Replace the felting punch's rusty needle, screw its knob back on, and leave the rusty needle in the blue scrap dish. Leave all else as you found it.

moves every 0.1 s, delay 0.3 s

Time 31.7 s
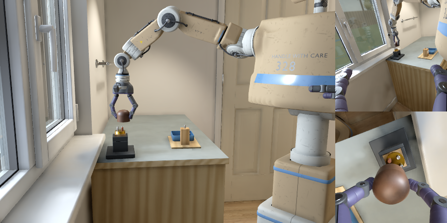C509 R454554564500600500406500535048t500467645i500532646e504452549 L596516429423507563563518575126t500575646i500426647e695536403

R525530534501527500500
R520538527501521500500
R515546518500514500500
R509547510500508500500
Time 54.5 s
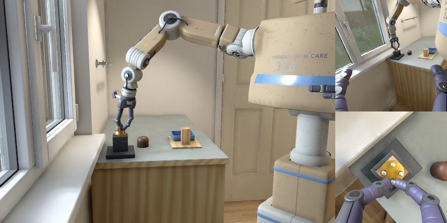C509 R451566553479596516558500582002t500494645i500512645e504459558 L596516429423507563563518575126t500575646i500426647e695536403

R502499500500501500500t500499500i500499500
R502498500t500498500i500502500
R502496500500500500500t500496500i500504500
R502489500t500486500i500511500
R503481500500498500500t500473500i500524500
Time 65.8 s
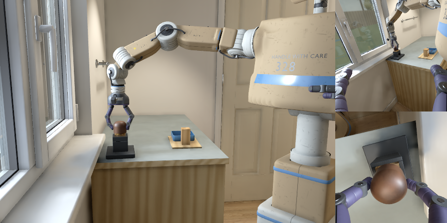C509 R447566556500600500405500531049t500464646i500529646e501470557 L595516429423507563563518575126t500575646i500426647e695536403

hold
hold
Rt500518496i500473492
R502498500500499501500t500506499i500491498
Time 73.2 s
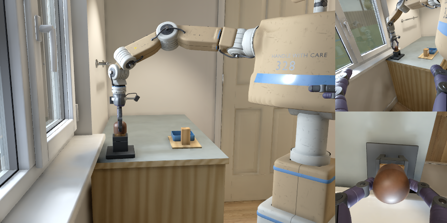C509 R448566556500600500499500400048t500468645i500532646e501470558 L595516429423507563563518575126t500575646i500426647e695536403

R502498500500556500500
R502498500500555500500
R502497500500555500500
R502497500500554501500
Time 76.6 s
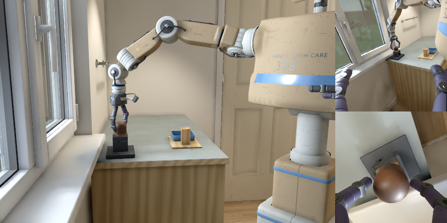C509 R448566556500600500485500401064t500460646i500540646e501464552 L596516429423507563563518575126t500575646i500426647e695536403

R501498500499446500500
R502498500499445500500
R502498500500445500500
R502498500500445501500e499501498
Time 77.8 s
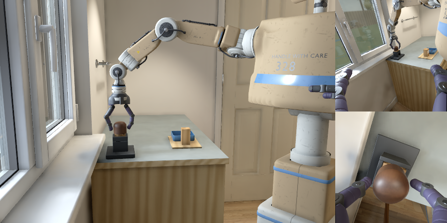C509 R448566556500600500579500562064t500460646i500540646e501464547 L595516429423507563563518575126t500575646i500426647e695536403

R502498500500444500500e500501500
R502498500500445500500e500501501
R501498500500446500500e500501500
R501498500500446500500
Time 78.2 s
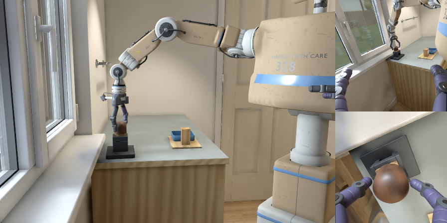C509 R448566556500600500511500599064t500460646i500540646e501464547 L596516429423507563563518575126t500575646i500426647e695536403

R502498500500446500500e500501498
R502498500500446500500
R502498500500449500500
R501498500500467501500
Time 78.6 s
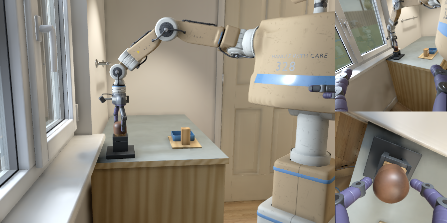C509 R448566556500600500437500578064t500460646i500540646e501464547 L596516429423507563563519575126t500575646i500426647e695536403

hold
R502498500500498500500
hold
Rt500506500i500494500
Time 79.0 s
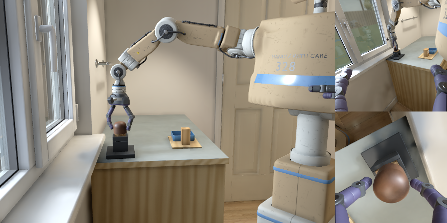C509 R448566556499600500405499530064t500460646i500540646e500465545 L595516429423507563563518575126t500575646i500426647e695536403

Rt500502500i500497500
R502498501500501500500t500510499i500485498
Rt500505500i500495500
R501498500500501500500i500495500
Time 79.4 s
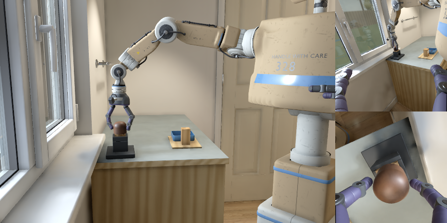C509 R448566556500600500405500530057t500463646i500537647e500465545 L595516429423507563563518575126t500575646i500426647e695536403

R501498500500503500500t500506500i500490499
R502498500500508500500t500515497i500477494
R502498500500525500500t500523493i500466488
R502498500500543500500t500523493i500466488
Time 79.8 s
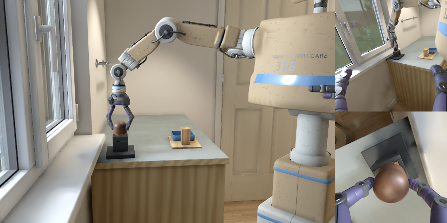C509 R448566556500600500405500532051t500466646i500533647e500465546 L596516429423507563563518575126t500575646i500426647e695536403

R501498500500553501500t500524492i500464487
R501498500500554501500t500523493i500465488
R501498500500554500500
R501498500500554500500i500466488
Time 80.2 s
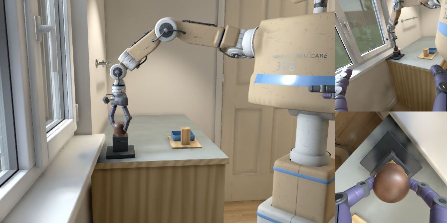C509 R448566556500600500435500576048t500468646i500532646e501464548 L595516429423507563563518575126t500575646i500426647e695536403

R501498500500554500500
R502498500500555500500
R501498500500555500500
R501498500500555500500t500522494i500467489
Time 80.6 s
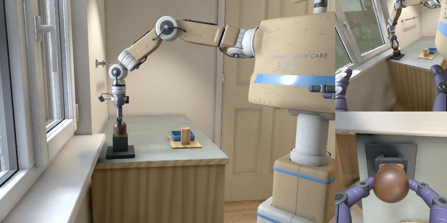C509 R448566556500600500507500600048t500468646i500532646e501464551 L596516429423507563563518575126t500575646i500426647e695536403

R502498500500554500500
R502498500500555500500
R501498500501555500500
R502498500501555500500
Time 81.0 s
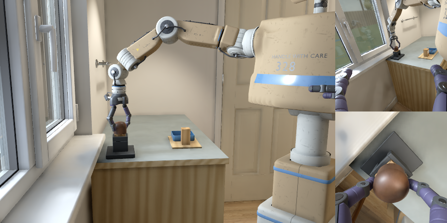C509 R448566556500600499576500565048t500468646i500532646e501465554 L596516429423507563563518575126t500575646i500426647e695536403

R502498500500555500500
R502498501500555500500
R502498500500555500500
R502498500500554500500
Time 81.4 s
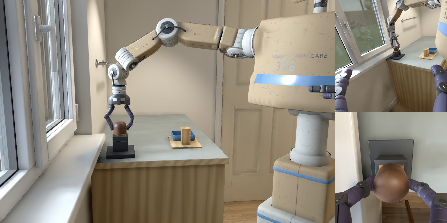C509 R448566556500600500600500491048t500468646i500532646e501468556 L595516429423507563563518575126t500575646i500426647e695536403

R502498500500554500500e499503499
R502498500500555500500
R502498500500554500500
R502498500500555500500
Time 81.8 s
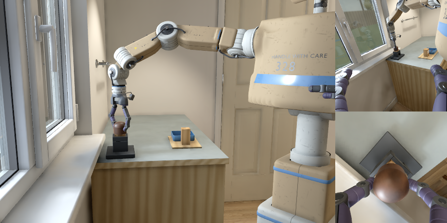C509 R448566556500600500563500422048t500468646i500532646e501470558 L595516429423507563563518575126t500575646i500426647e695536403

R502498500500554500500
R502498500500554500500
R502498500500555500500
R502498500500556501500
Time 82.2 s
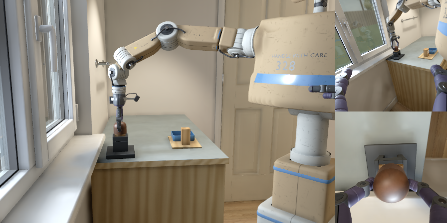C509 R448566556500600500489500401048t500468646i500532646e501470557 L595516429423507563563518575126t500575646i500426647e695536403

R502498500500554501500
R502498500499552500500
R502498500499542500500
R502498500500530500500
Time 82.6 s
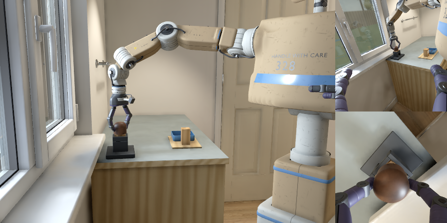C509 R448566556499600500422500438048t500468646i500532646e501470558 L595516429423507563563518575126t500575646i500426647e695536403

R502498500500523500500
R502498500500522500500
R502498500500522500500
R502498500500522500500
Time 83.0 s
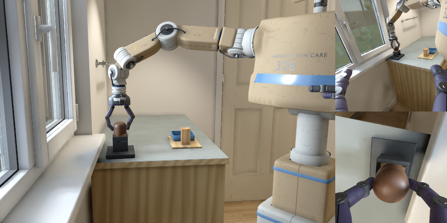C509 R448566556500600500402500482048t500468646i500532646e501470558 L595516429423507563563518575126t500575646i500426647e695536403

R502498500500522500500
R502498500500522500500
R502498500500517500500
R502498500500493500500
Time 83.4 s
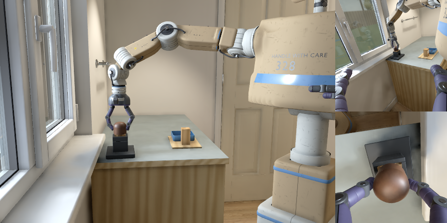C509 R448566556500600500401500513048t500468646i500532646e501470557 L596516429423507563563518575126t500575646i500426647e695536403

hold
hold
hold
hold
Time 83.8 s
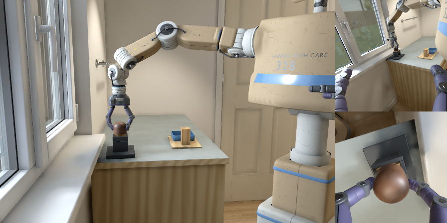C509 R448566556500600500401500514049t500467646i500532646e501469557 L595516429423507563563518575126t500575646i500426647e695536403

R502498500500501500500t500512497i500481495
Rt500501500i500498500
R502497500t500498500i500502500
R502495500t500496500i500503500
R502487500t500491500i500508500
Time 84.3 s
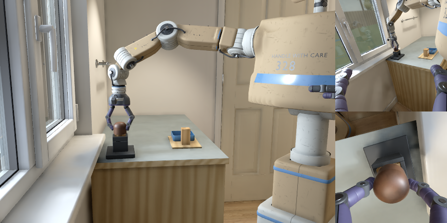C509 R448566556500600500401500515050t500467646i500533646e501470557 L595516429423507563563518575126t500575646i500426647e695536403

R502477500500499501500t500479500i500522500
R503466499500497504500t500482500i500520500
R506460500501495507500i500513500
R511464500503492512500e520470533
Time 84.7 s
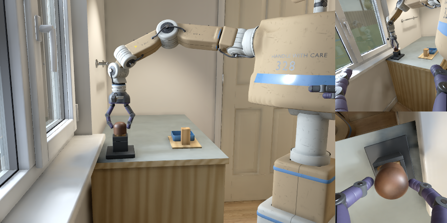C509 R448562556500600500401500515069t500457646i500542647e502466558 L595516429423507563563518575126t500575646i500426647e695536403

R514473499504489516500e525478541
R515479498505487518500i500499500
R514482497506486519500
R514484497507487519500
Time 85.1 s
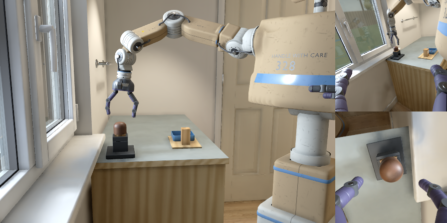C509 R451548556483599502402483504094t500445646i500555647e510455572 L596516429423507563563518575126t500575646i500426647e695536403

R514485497508488518500
R512487498507490515500
R510489498505493512500
R507492499504495508500
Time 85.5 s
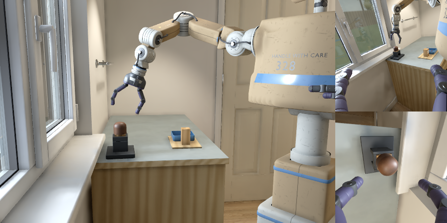C509 R456542555457590506411458482093t500445646i500554647e520453585 L596516429423507563563518575126t500575646i500426647e695536403

R505494500503497505500
R503497500501498503500
hold
R501498500500500500500
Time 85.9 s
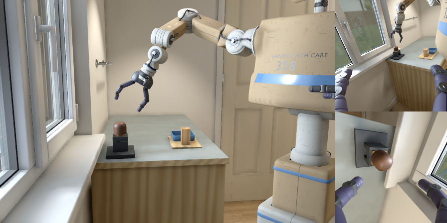C509 R458539555445583507419448472093t500445646i500554647e523450587 L596516429423507563563518575126t500575646i500426647e695536403

hold
hold
hold
hold
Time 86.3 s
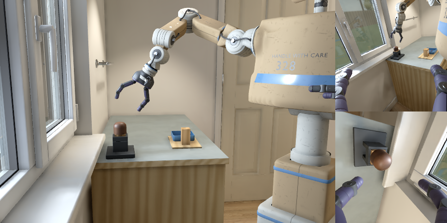C509 R458539554444583507420448472093t500445646i500554647e523450587 L596516429423507563563518575126t500575646i500426647e695536403

R502499501
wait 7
R501499500
hold
hold
hold
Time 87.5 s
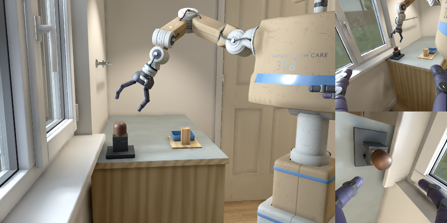C509 R459539555444583507419448472093t500445646i500554647e523450587 L596516429423507563563518575126t500575646i500426647e695536403

hold
hold
hold
hold
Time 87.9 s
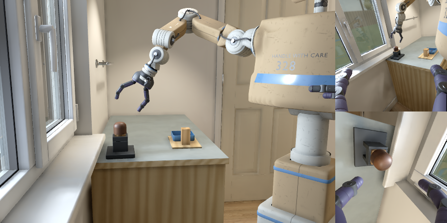C509 R458539555444583507419448472093t500445646i500554647e523450587 L596516429423507563563518575126t500575646i500426647e695536403

hold
hold
hold
hold
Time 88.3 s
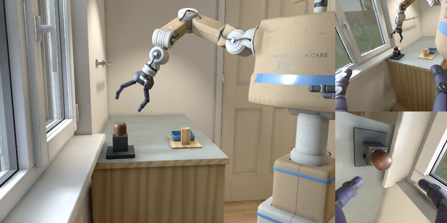C509 R459539555444583507419448472093t500445646i500554647e523450587 L596516429423507563563518575126t500575646i500426647e695536403

done
